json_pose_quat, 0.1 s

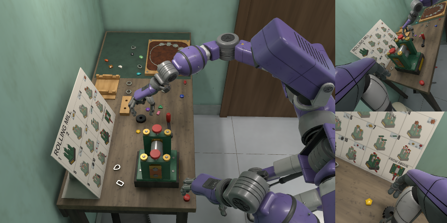R 682 -192 70, 3 25 -97, 100 2 3, 56, tips 15 11 124, 24 82 125, 6 82 125, -10 40 66. L 448 310 272, 0 0 -100, -77 64 0, 96, tips 15 12 123, 21 -106 124, 4 -106 125, -13 -107 122. Base. Camera 539 722 1095, 2 -67 -74, -100 -3 -1
{"right": {"position": [0.682, -0.192, 0.070], "rotation": [0.077, -0.692, -0.711, -0.099], "gripper": 0.056, "thumb": [0.015, 0.011, 0.124], "index": [0.024, 0.082, 0.125], "middle": [0.006, 0.082, 0.125], "ring": [-0.010, 0.040, 0.066]}, "left": {"position": [0.448, 0.310, 0.272], "rotation": [0.000, 0.425, -0.905, 0.000], "gripper": 0.096, "thumb": [0.015, 0.012, 0.123], "index": [0.021, -0.106, 0.124], "middle": [0.004, -0.106, 0.125], "ring": [-0.013, -0.107, 0.122]}, "base": [0.000, 0.000, 0.000]}

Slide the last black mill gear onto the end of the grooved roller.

{"right": {"position": [0.695, -0.208, 0.041], "rotation": [0.010, -0.707, -0.707, -0.012], "thumb": [0.015, 0.012, 0.124], "middle": [0.007, 0.082, 0.125], "ring": [-0.010, 0.041, 0.066]}}
